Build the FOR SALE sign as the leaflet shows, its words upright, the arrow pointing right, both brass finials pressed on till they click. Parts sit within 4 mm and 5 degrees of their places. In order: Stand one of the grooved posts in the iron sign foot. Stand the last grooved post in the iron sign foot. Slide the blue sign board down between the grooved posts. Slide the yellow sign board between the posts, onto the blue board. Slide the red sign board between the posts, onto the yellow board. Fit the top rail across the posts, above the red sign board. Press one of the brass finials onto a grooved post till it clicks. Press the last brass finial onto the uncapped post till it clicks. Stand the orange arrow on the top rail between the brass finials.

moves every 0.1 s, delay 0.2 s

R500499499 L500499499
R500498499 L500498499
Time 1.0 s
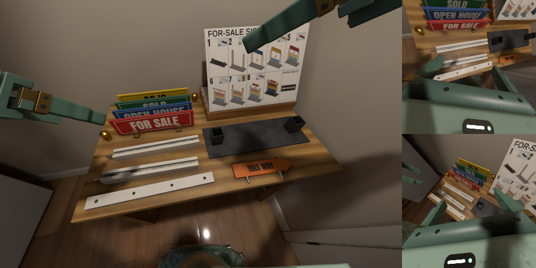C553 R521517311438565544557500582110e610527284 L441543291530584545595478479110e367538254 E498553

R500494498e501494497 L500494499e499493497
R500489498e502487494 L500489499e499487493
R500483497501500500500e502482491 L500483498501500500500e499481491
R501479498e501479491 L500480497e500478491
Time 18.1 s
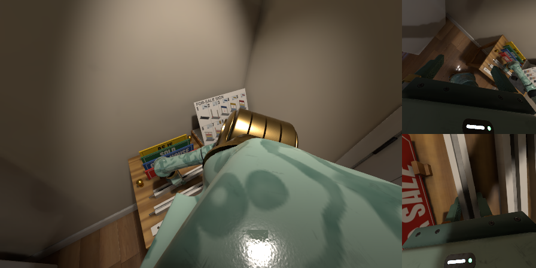C543 R472680344532593520554500416035e520600333 L392548207469584544555478580110e416539121 E430543

Re506519471
Re504520467
Re501519465
Re499518464
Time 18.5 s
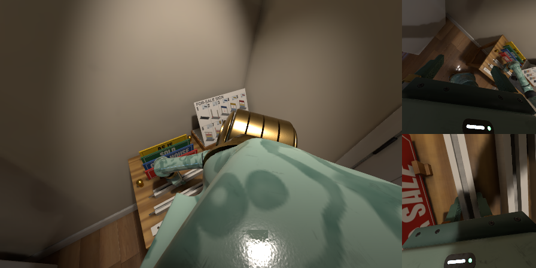C543 R472680344532593520554499416035e521604326 L392548207469584544555478580110e416539121 E430543

R502500499e496516464
Re493514464
Re490511465
Re487509466
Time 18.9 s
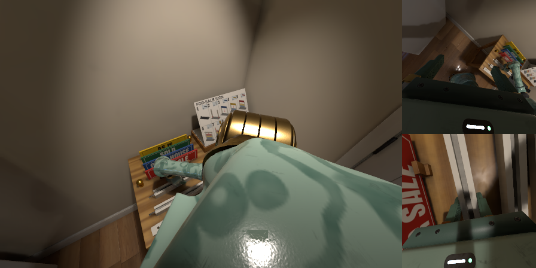C543 R472680344532593520554500416035e521612312 L392548207469584544555478580110e416539121 E430543

R500501500e484507468
Re483505469
R500500499e482503471
R500493499e485502476
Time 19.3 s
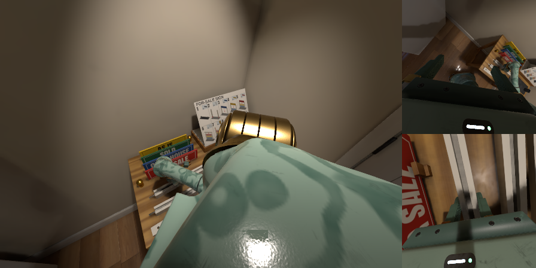C543 R472680344532593520554500416035e516616298 L392548207469584544555478580110e416539121 E430543

R500481499
R501466501
R503457502501501500500
R512456507504507500500
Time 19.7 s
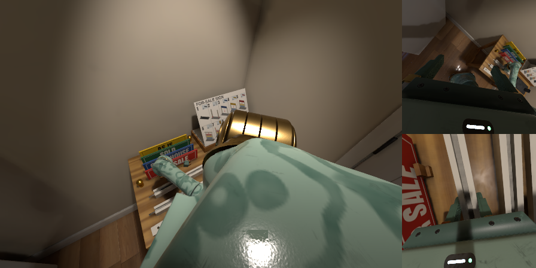C543 R472677344532593520553500415035e511617288 L392548207469584544555478580110e416539121 E430543

R522460513508514499500
R532467519511519500500
R539475523514523500500
R543480525515526500500
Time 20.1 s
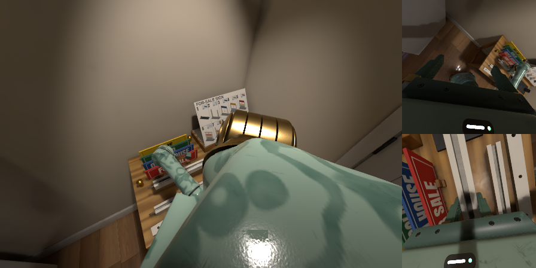C543 R476661346532592521548503412035e508616283 L392548207469584544555478580110e416539121 E430543

R543483525516526501500
R543483525516525501500
R544483525517525502500
R543482525517525502500
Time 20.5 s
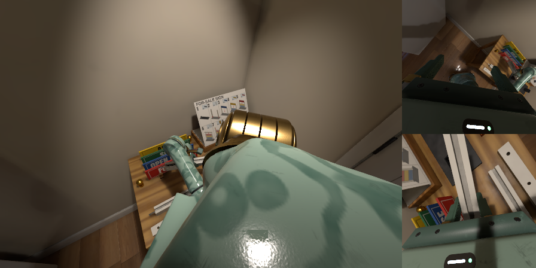C543 R493651356541587527512525404035e510617282 L392548207469584544555478580110e416539121 E430543

R543482525518524502500
R543482525518523502500
R543483524519523503500
R543483525519523503500
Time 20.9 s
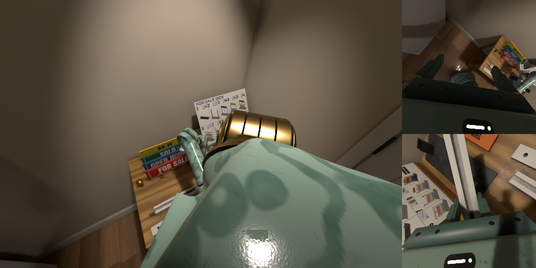C543 R511644367549581532477547415035e513617286 L392548207469584544555478580110e416539121 E430543

R543483524519522503500
R543482525520522503500
R543482525521521504500
R542482525522520504500
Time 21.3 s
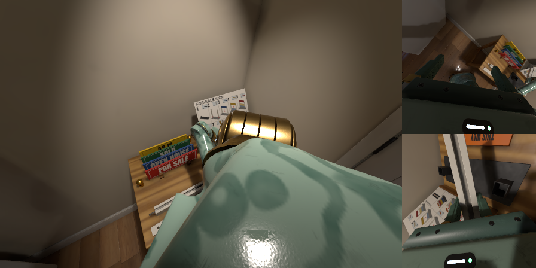C543 R529637377556575536450565442035e517617291 L392548207469584544555478580110e416539121 E430543

R543482524522520504500
R543482524522520504500e514495518
R542482525523519505500
R542483525523518505500
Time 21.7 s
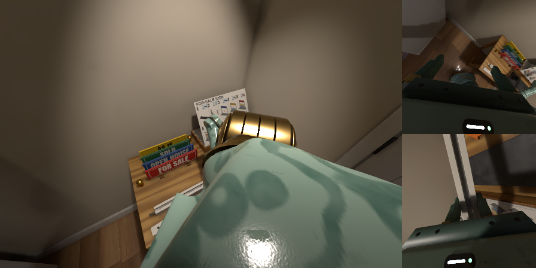C543 R547630388563567539434573481035e521616298 L392548207469584544555478580110e416539121 E430543

R543483524523518505500
R542482524524517505500
R542482525525517506500
R542482525525516506500
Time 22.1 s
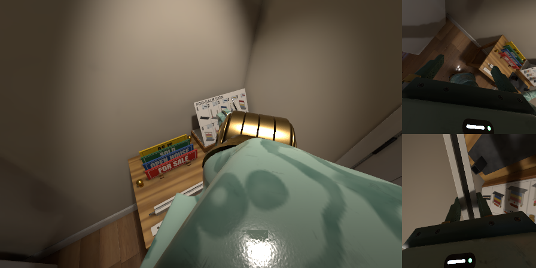C543 R565623398569559542429567523035e526613306 L392548207469584544555478580110e416540121 E430543

R541482524525515506500e515489522
R539486523525515506500e515489520
R536491521525514506500
R527503516524513506500
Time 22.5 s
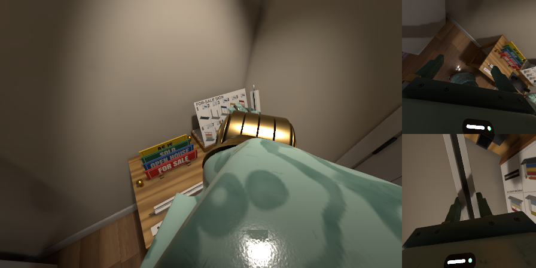C543 R582616408574550544434545560035e531609315 L392548207469584544555478580110e416540121 E430543

R517515510523511505500
R507522505520509504500
R501521502514506503500
R499515501508503503500
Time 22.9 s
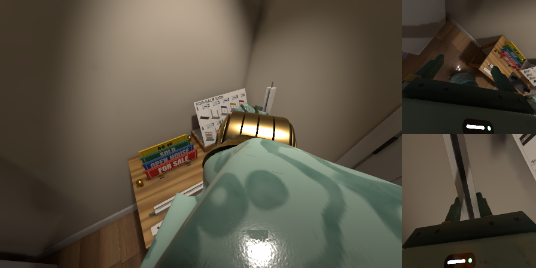C543 R594615415579542545444518581035e534606321 L392548207469584544555478580110e416539121 E430543

R499506500
hold
hold
hold
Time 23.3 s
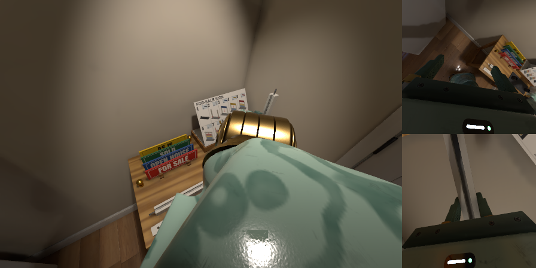C543 R595622416580538546450500586035e533607320 L392548207469584544555478580110e416539121 E430543

R499500500
R496499500 B500499498
R493499501 B499499496
R490499502500499499500 B499498494
R487500503500498500500 B499497492
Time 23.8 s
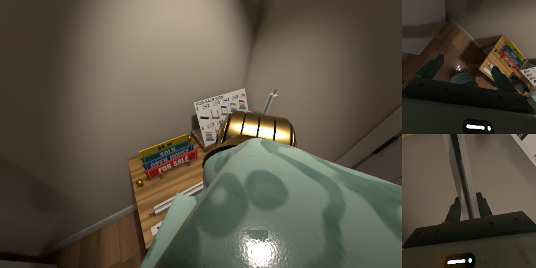C543 R595622416580538546450500586035e532607320 L392548207469584544555478580110e416539121 E430543

R484499503501498500500 B499496490
R482499504501498500500 B498496488
R479499504500497500500 B498496487
R476499504500497500500 B498495485
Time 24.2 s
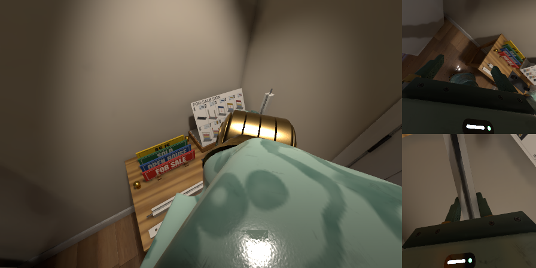C543 R590622417579538548448500586035e530607320 L392548207469584544555478580110e416539122 E430543

R474499504500497500500e491502497 B497495484
R471500504500496500500 B497494482
R470500504500496500500 B497494481
R468499503500496500500 B497493480
